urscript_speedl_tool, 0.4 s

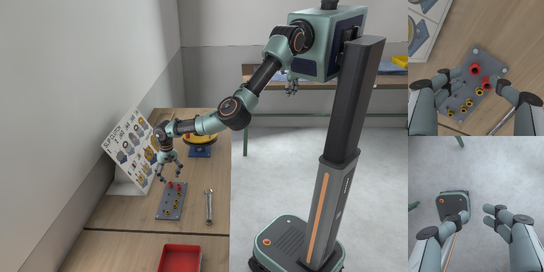R 503 659 1624, 0 100 0, 74 0 67, 22, tips 0 -20 145, 12 19 146, -12 19 147. L -187 778 994, 0 100 -1, 91 1 42, 43, tips 0 31 146, 12 -30 147, -12 -29 146. Base. Camera 1699, -2 50 87, 100 4 0

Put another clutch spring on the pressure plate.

speedl(in_tool([0.000, 0.000, 0.000, 0.00, 0.00, 0.00]), a=5) # right
rq_move(211) # right
set_thumb([0.000, 0.000, 0.000]) # right
set_index([0.000, 0.000, 0.000]) # right
set_middle([0.000, 0.000, 0.000]) # right
speedl(in_tool([0.001, -0.001, 0.086, -0.02, 0.00, 0.00]), a=5) # left
rq_move(198) # left
set_thumb([0.000, -0.024, 0.000]) # left
set_index([0.000, 0.020, 0.000]) # left
set_middle([0.000, 0.017, 0.003]) # left
set_base([0.000, 0.000, 0.000])
